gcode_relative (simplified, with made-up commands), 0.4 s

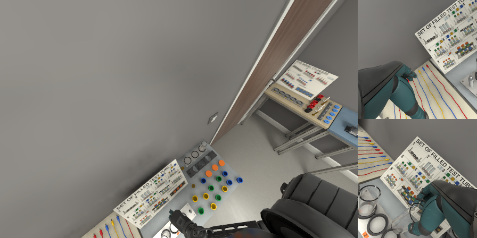R 146 21 184, 0 0 -100, 95 31 0, 43, tips 14 17 124, 24 74 126, 6 75 126, -10 43 56. L 82 368 243, 0 0 -100, -100 2 0, 96, tips 15 12 123, 21 -106 124, 4 -106 125, -13 -107 122. Base. Camera 217 -43 1057, 45 -34 -83, -60 -80 0

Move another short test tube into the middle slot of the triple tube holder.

T1 G91 G1 X-29.1 Y44.1 Z-10.9 A-0.2 B-0.2 C1.4 S28.0
